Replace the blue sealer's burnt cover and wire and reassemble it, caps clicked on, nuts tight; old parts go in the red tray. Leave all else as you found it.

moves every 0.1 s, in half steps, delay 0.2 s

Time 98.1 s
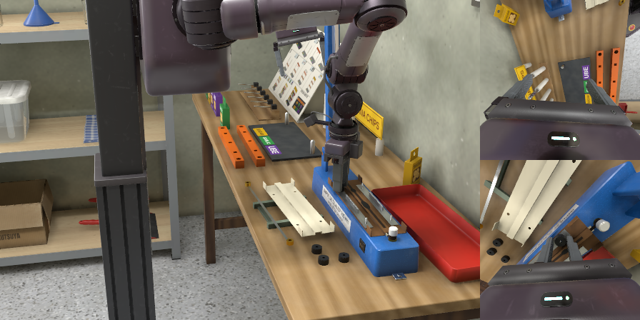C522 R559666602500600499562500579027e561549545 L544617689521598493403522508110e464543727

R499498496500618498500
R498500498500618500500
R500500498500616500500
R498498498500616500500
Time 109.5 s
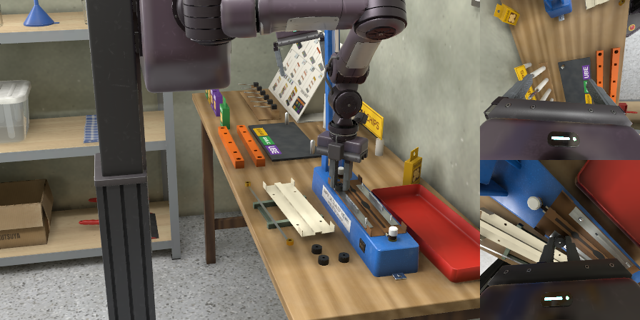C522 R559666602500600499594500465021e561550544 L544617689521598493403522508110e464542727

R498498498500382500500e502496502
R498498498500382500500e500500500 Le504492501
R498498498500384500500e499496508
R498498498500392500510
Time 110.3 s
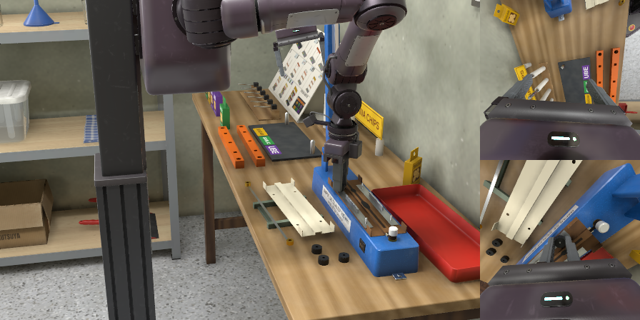C522 R559666602501600500548500588021e561547546 L544617689521598493403522508110e464542727

hold
R498500498500508500500
R498500498500550500500e503536478
R498498498500592500500
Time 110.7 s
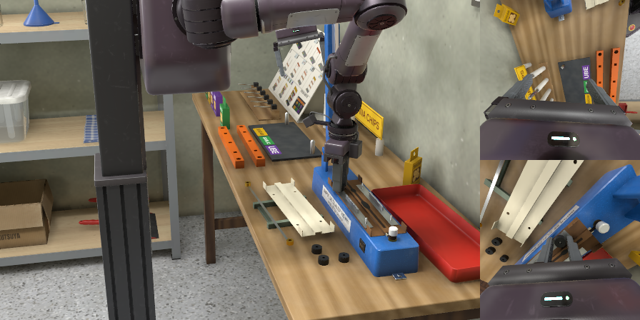C522 R559666602501600500554500584027e561547546 L544617689521598493403522508110e464542727

R501500496500612500500
R500500498500614500500
R498500498500614500500
R498498498500616498500
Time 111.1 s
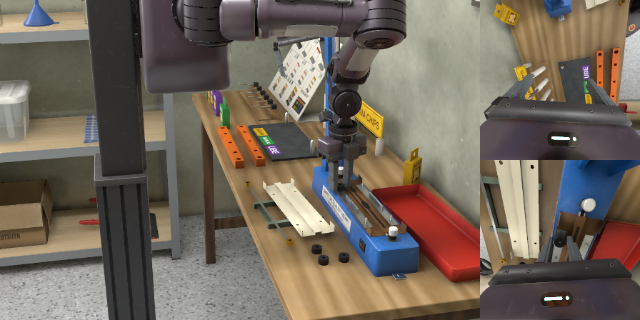C522 R559666602500600499597500526027e561556540 L544617689521598493403522508110e464542727

R498498498500616498500
R498498498500614500500e495528489
R498500498500614500500e497518494
R498500500500616500500
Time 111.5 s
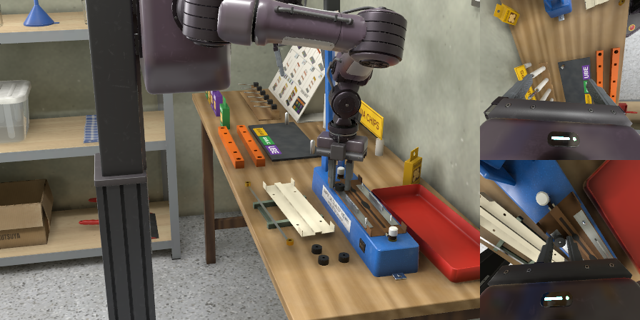C522 R559666602500600499574500433027e560564536 L544617689521598493403522508110e464542727

R498498498500616500500
R498498498500614500500
R498500498500614500500
R498500498500614500500e496512498
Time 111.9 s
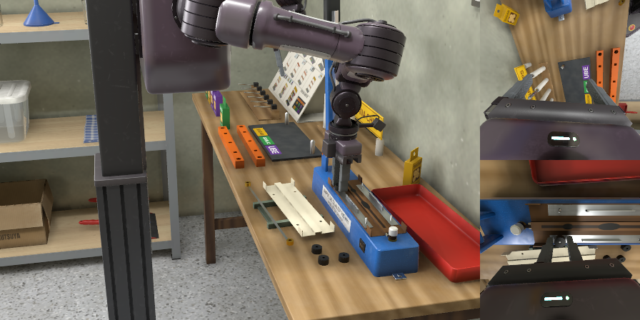C522 R559666602499600500507500400027e558569534 L544617689521598493403522508110e464542727

R498500498500614500500e503490506
R498498498500616500500
R498498500500616500500e500502502
R498500498500614500500e499502504
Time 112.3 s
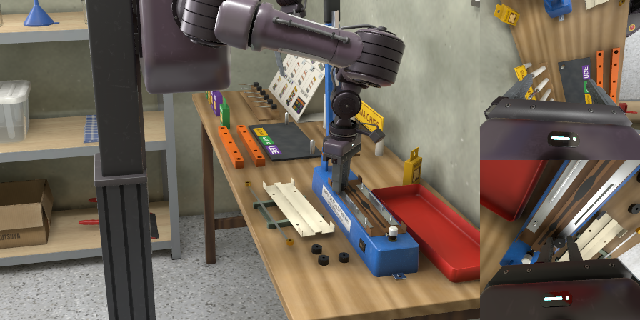C522 R559666602499600500427500432027e558571533 L544617689521598493403522508110e464542727

R500498498500614500500e501496504
R498500498500608500473
R498498500500566500500e500502502
R498500498500522500500
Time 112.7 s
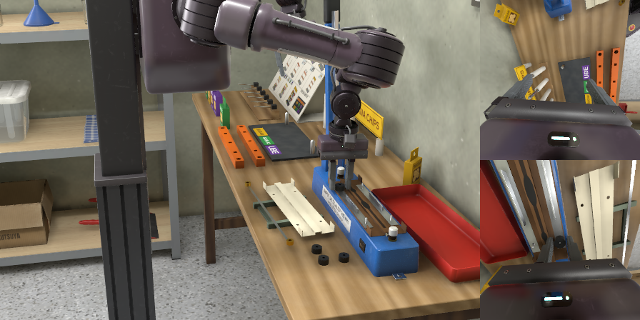C522 R559666602500600501401500510027e558571533 L544617689521598493403522508110e464542727

R500498498
hold
hold
hold
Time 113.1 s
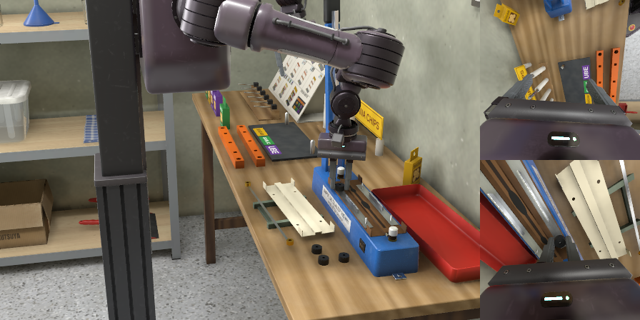C522 R559666602500600501402500520022e558571533 L544617689521598493403522508110e464541727

hold
R498498498500452500500
R498498498500402500500
R498498498500386500500
R498498498500386500500e508470515
R498498498500384500500
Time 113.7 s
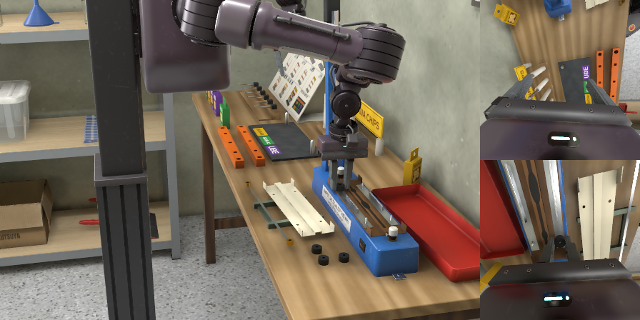C522 R559666602500600500407500463022e559568534 L544617689521598493403522508110e464541727

R498498498500384500500
R498498498500384500500e506466519
R498498498500384500500
R498498498500386500500
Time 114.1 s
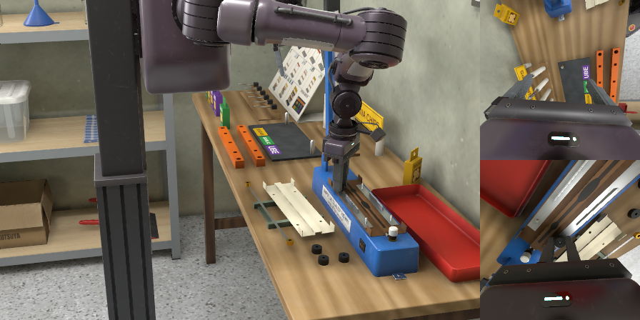C522 R559666602499600500470500405022e560560538 L544617689521598493403522508110e464541727

R498500498500386500500e503466525
R498500498500384500500
R498500498500384500500
R498500498500384500500e500486514
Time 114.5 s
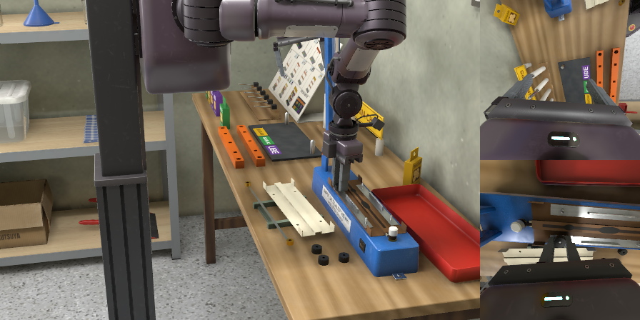C522 R559666602500600499555500416022e561553542 L544617689521598493403522508110e464542727

R498498498500386500500e502498502
R498498498500386500500e502500500
R498496498500386500500e500502502
R498496498500386500500e500504498
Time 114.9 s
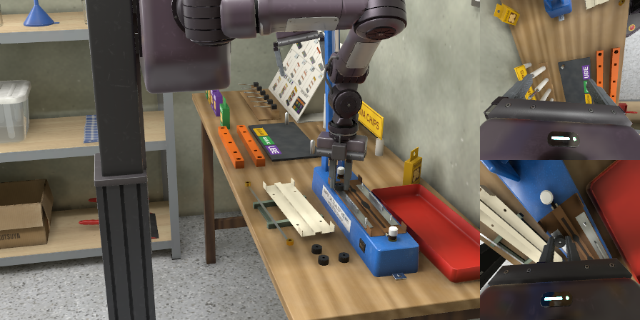C522 R559666602500600499599500489022e561551544 L544617689521598493403522508110e465541727

R498494498500384500500
R498494498502384500500e500494500
R498496498502394500500
R500498498500434500500
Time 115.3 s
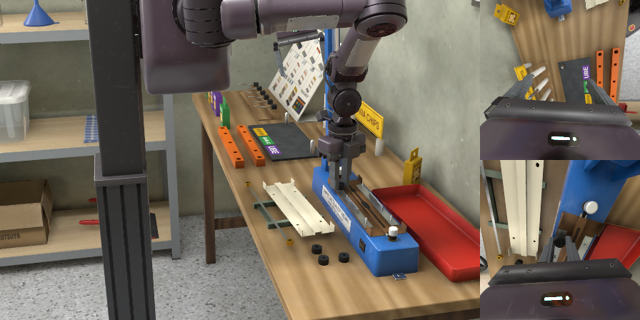C522 R559665602501600500571500570022e561549544 L544617689521598493403522507110e464542727

hold
hold
R498498498500500500500
hold
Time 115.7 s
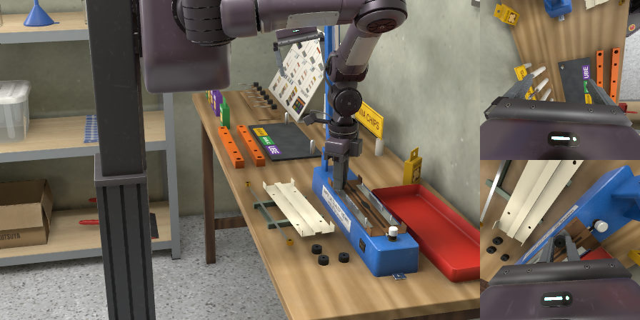C522 R559665602501600500548500588022e561548545 L544617689521598493403522508110e464541727

R498486498500502500500
R499474496500508500500
R496472483500522500500
R494478467502540500500
R490488440502564500500
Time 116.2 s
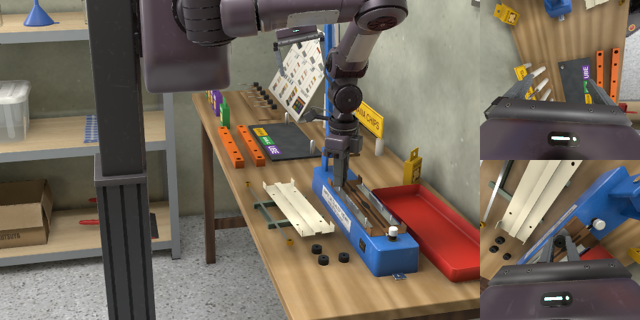C522 R559662601500600499552500585022e561546542 L544617689521598493403522508110e464541727

R484498417500586500500
R482500405500596500500
R482500403500598500500
R482500405500598500500
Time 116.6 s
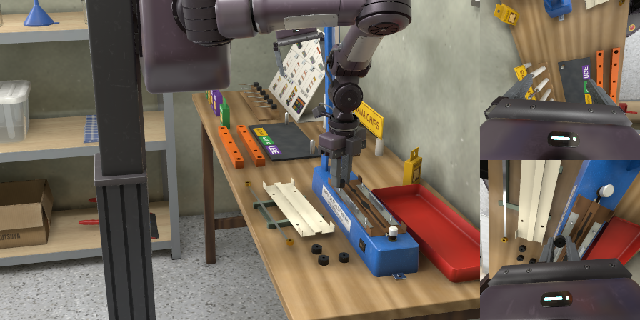C522 R556660584500600500593500537022e558548523 L544617689521598493403522508110e464541727

R484504407498598500500
R486524420500594500500
R488548438500590500500e465544443
R493566463500586500500e479556475
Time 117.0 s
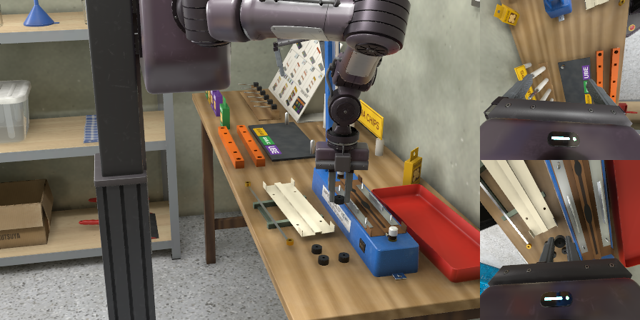C522 R553661567500600500596499472022e549552503 L544617689521598493403522508110e464541727

R498574486500580500500
R498564498500566498500
R498550500500548498500
R498538500500526500500
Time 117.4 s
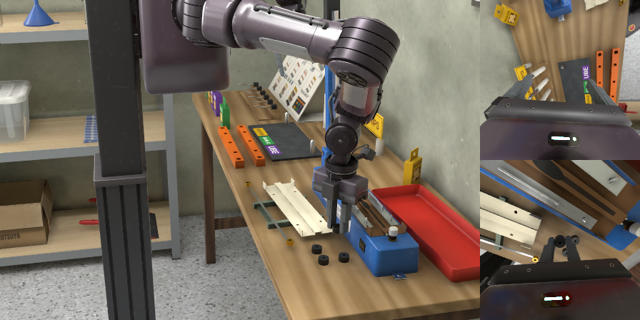C522 R552676560500600499561500421022e547563500 L544617689521598493403522508110e464542727

R498526500
R498512500
R498502498500500498511
R498500498
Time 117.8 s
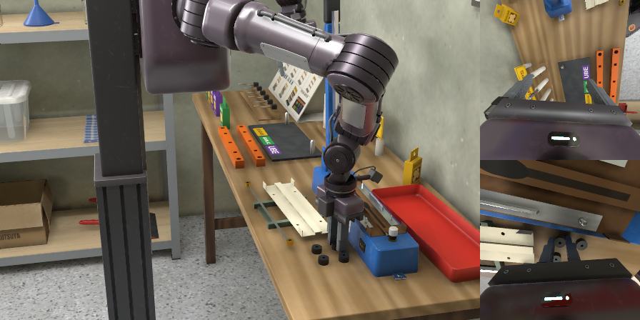C522 R552683560500600499547499412022e547567502 L544617689521598493403522508110e464542727

hold
hold
hold
hold
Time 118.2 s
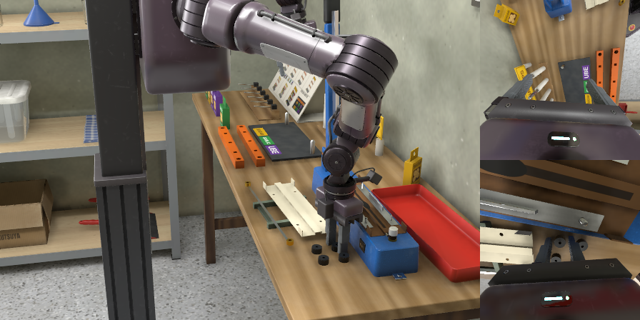C522 R552683560501600499547499412033e547567501 L544617689521598493403522508110e464542727

R498478500500512500500
R500454500500530500482
R500434500502562500500
R498422502502592500500
R505422511500606500500e497478492
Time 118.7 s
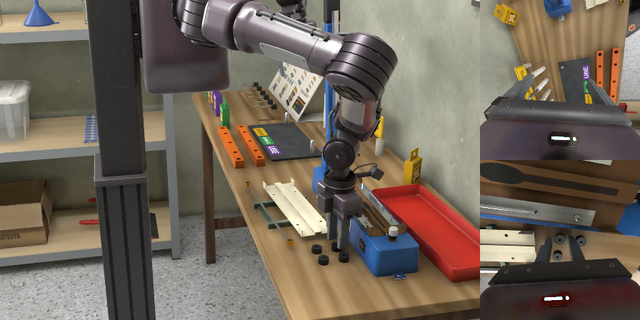C522 R552677560500600499531499405033e545565498 L544617689521598493403521508110e464542727

R515430526500610500500e513480512
R524452547500610500500e528496536
R532474563500608502500e537508555
R535488569500608502500
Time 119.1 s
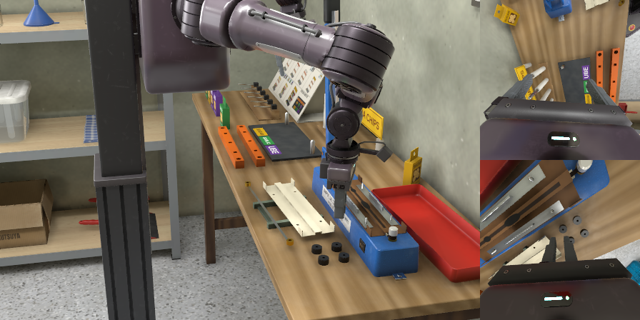C522 R554661564501600500452501412015e546561499 L544617689521598493403522508110e465542727

R533498569500602500500e536512567
R522512547500570500500e527502554
R511520524500538500500e514504530
R505514509502516498500e504506513
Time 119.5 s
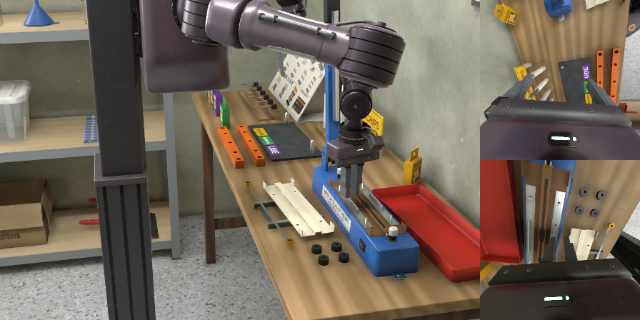C522 R562659579500600500405500469015e554563512 L544617689521598493403521508110e464541727

hold
hold
hold
R498510498
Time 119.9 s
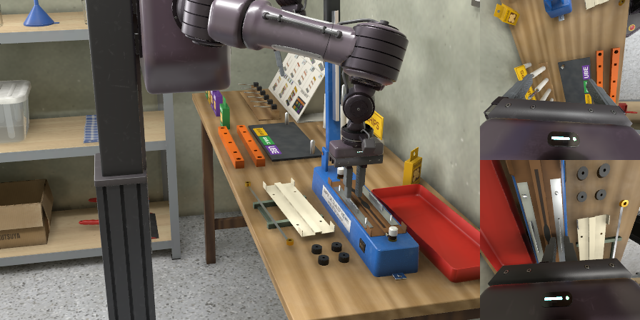C522 R563662581500600500402500480015e554564513 L544617689521598493403522508110e464542727

R496522498500500500500
R496526498
R498522498
R498512498500500500500
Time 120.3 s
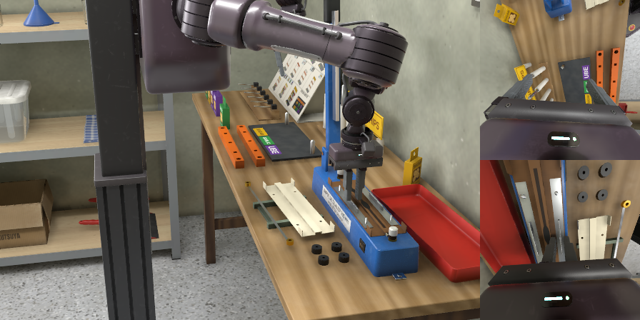C522 R563665581500600500402500480015e554566514 L544617689521598493403522508110e464542727

hold
hold
R498498498500500500485
hold
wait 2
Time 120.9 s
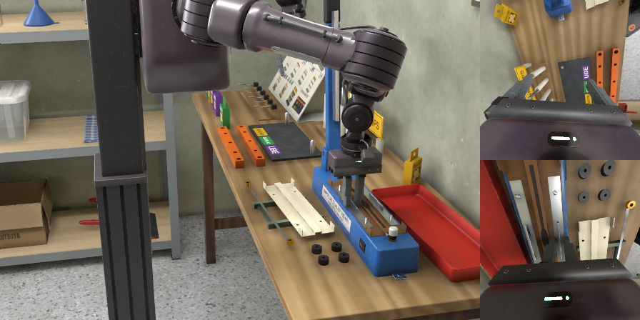C522 R563667581500600500402500480015e554567515 L544617689521598493403522508110e464542727

hold
R498500498
hold
hold
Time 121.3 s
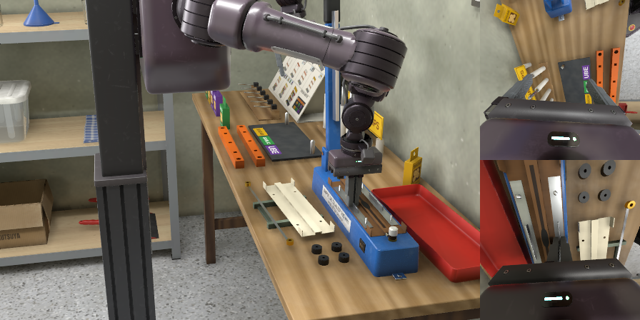C522 R563667581500600500402500480002e554567515 L544617689521598493403522508110e464542727

R498486498
R498472498
R497466496
R490466485
R475478462
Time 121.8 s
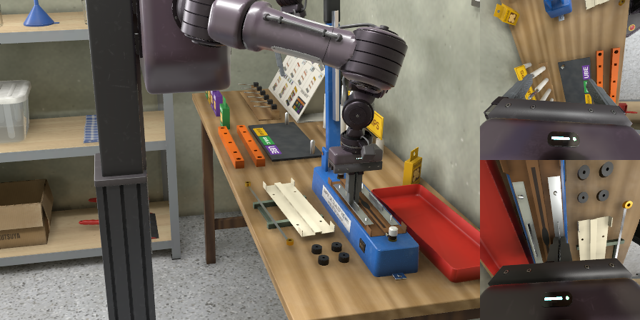C522 R563664581500600500402500480002e554565513 L544617689521598493403522508110e464542727

R462490439
R452498421
R448500415e451486425
R446500414
